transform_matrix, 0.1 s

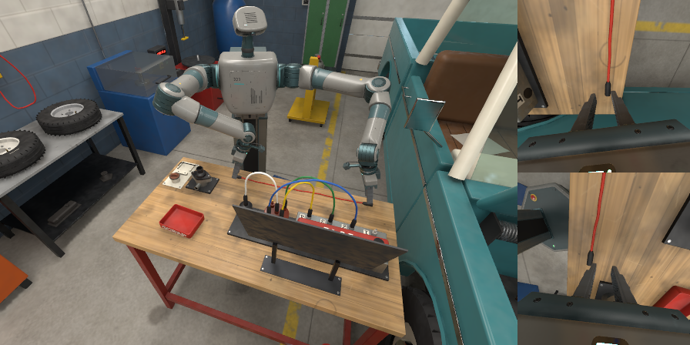R 461 -69 71, -6 -25 -97, 97 -26 0, 36. L 638 549 68, 5 29 -96, -99 17 -1, 36. Base. Camera 1394 22 915, -74 2 -67, 3 100 0
right matrix: 0.249 0.966 -0.063 0.461 0.934 -0.257 -0.250 -0.069 -0.257 0.004 -0.966 0.071; gripper: 0.036
left matrix: -0.157 -0.986 0.054 0.638 -0.944 0.166 0.285 0.549 -0.290 -0.007 -0.957 0.068; gripper: 0.036
base: 0.000 0.000 0.000

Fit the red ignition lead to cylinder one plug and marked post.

right matrix: 0.269 0.954 -0.130 0.430 0.861 -0.299 -0.411 -0.066 -0.431 -0.002 -0.902 0.062
left matrix: -0.241 -0.963 0.121 0.629 -0.865 0.269 0.424 0.558 -0.441 -0.003 -0.897 0.060
